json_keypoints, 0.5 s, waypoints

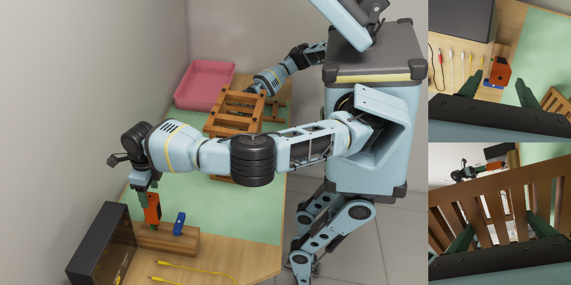R 398 -56 170, -4 100 0, 0 0 -100, 102. L 547 449 237, -1 1 -100, 9 -100 -1, 68. Base. Camera 163 1034 992, 23 -73 -64, -95 -30 0
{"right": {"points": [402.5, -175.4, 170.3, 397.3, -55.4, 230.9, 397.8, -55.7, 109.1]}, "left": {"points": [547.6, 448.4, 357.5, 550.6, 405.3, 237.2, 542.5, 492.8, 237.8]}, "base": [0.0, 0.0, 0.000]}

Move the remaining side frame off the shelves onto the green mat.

{"right": {"points": [402.3, -174.8, 170.0, 397.0, -55.0, 213.0, 397.5, -54.9, 127.0]}, "left": {"points": [531.8, 414.0, 432.5, 548.7, 382.5, 311.9, 511.7, 447.6, 313.0]}, "base": [0.0, -0.1, 0.000]}
